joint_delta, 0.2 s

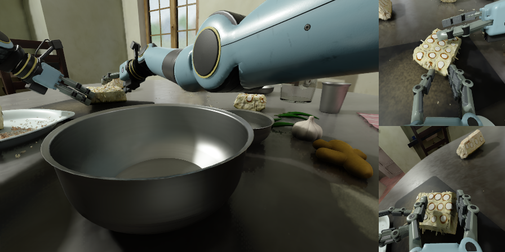R joints 83 -12 24 36 -35 158, 893 7 78, 78 52 -36, 41 -85 -33, 64. L joints 78 0 40 41 -72 127, 826 96 49, 48 -63 -61, -79 -61 0, 33. Torso joints 205. Camera 175 -30 156, 89 -31 -33, -33 -95 0

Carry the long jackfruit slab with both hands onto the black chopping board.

R501496492503503506498 L495497498501509495499
